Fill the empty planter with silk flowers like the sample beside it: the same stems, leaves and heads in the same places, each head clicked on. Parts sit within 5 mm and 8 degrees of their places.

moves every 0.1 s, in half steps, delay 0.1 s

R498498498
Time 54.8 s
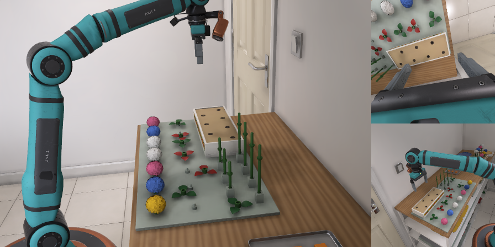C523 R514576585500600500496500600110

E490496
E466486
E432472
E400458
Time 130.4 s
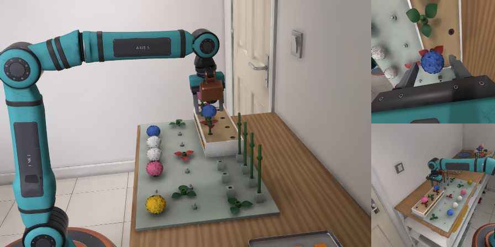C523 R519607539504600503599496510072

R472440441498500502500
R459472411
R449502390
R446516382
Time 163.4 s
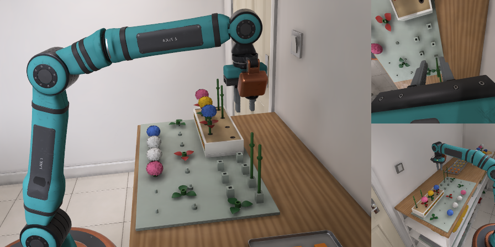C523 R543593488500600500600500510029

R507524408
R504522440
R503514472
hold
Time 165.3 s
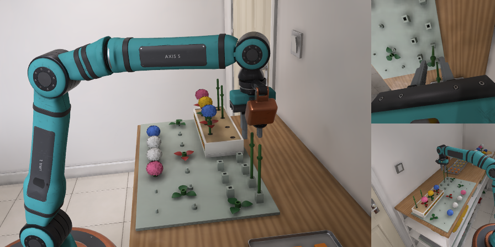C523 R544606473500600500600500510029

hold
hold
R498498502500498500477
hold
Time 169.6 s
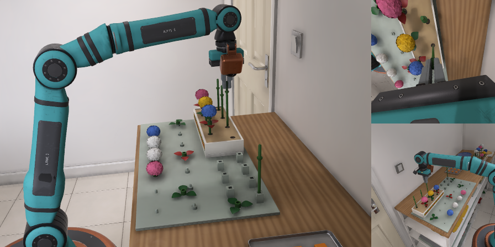C523 R536595552500600500599500511006

R496532500
R498534498
R498532498
R498524498
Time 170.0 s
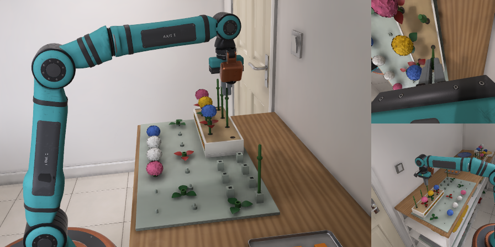C523 R536602552500600500599500511006

R498518498
hold
hold
hold
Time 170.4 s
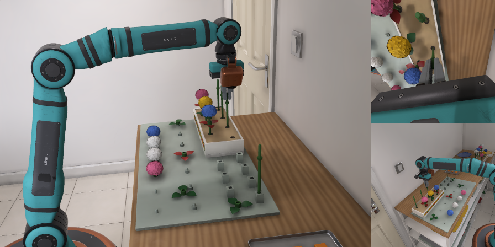C523 R536605552500600500599500511006

R496498500500500500523
hold
hold
R498496498
R498492498
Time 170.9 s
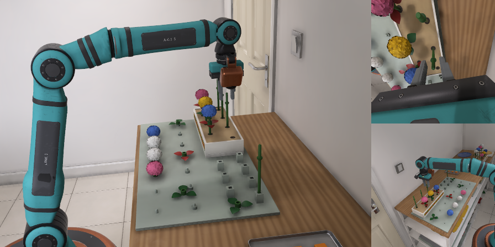C523 R535605552500600500599500511029

R498470498
R499444492
R502432460
R507438420
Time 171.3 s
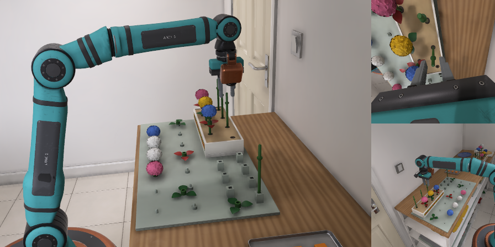C523 R536600552500600500599500511029

R510454388
R511470375
R512484371
R512490369
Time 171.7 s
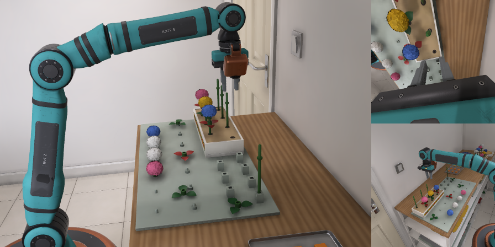C523 R538591532500600500599500511029

R512494369
R512498371
R512502371
R512504371
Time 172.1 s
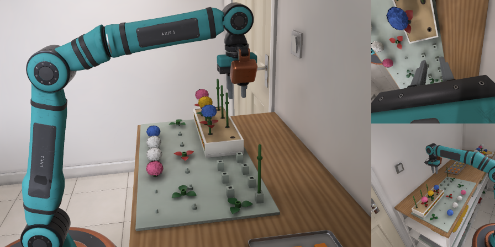C523 R540591511500600501599500511029

R512506371
R514508371
R514510371
R514512373
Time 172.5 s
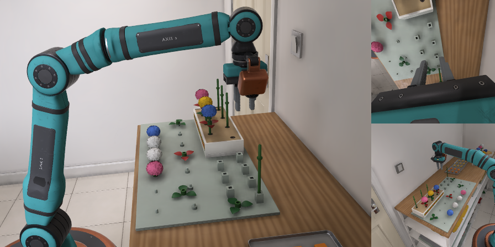C523 R543592487500600501599500511029

R511514375
R511518378
R509520398
R506520424
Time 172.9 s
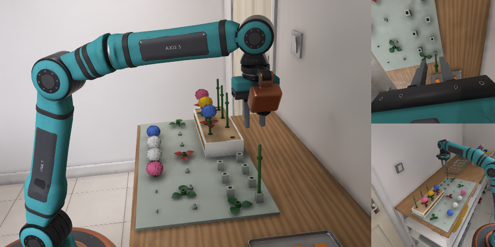C523 R545595464500600501599500511029

R502514460
hold
R496498500
hold
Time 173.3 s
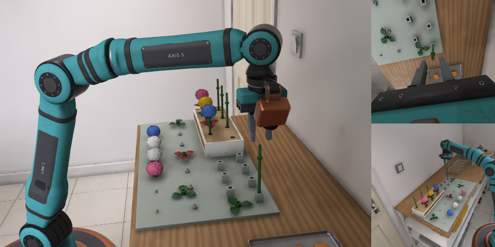C523 R546598454500600500599500511029

hold
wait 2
R498498504
R499498506
hold
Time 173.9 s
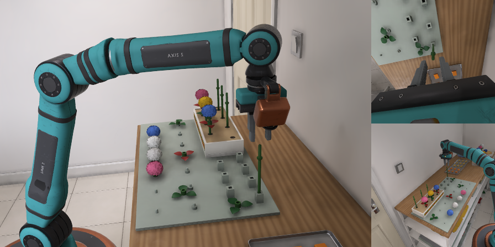C523 R546598454500600500599500511029

R498496504
hold
hold
hold
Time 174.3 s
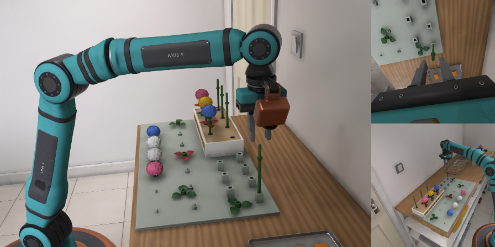C523 R546598454500600500599500511029

R498520502500502498500
R498540500
R498550500
R496544500500500500500
